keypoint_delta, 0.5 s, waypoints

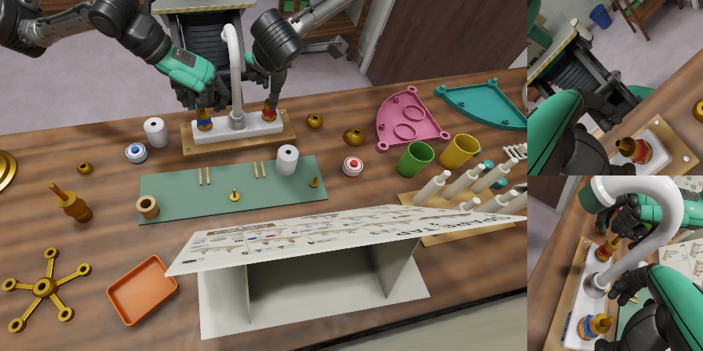R -109 451 464, -1 100 0, 100 1 -3, 50, tips 15 14 124, 24 80 126, 6 79 125, -10 41 66, -21 39 59. L 37 451 499, 0 100 0, 9 0 -100, 50, tips 15 -15 125, 24 -79 125, 6 -79 125, -10 -40 66, -21 -39 60. Base. Camera 1335, 4 84 54, 100 -5 0

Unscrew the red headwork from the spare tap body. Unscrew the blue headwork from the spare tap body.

R500552500507501499495500500t500503500i500497499m500498500r500500500l500500500 L501554501499500505499500492t500496500i500502500m500502500r500500500l501500500
